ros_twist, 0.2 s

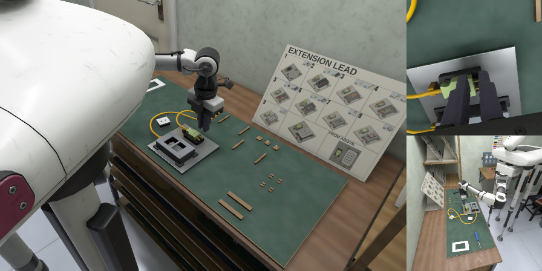R 640 -106 80, 0 2 -100, -38 -92 -2, 12. Base. Camera -12 -348 636, 71 27 -65, 37 -93 2

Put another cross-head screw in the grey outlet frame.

twist: {linear: {x: 0.091, y: -0.231, z: 0.004}, angular: {x: 0.00, y: 0.00, z: 0.00}}
gripper: {position: 0.012}
cmd_vel: {linear: {x: 0.000, y: 0.000}, angular: {z: 0.00}}
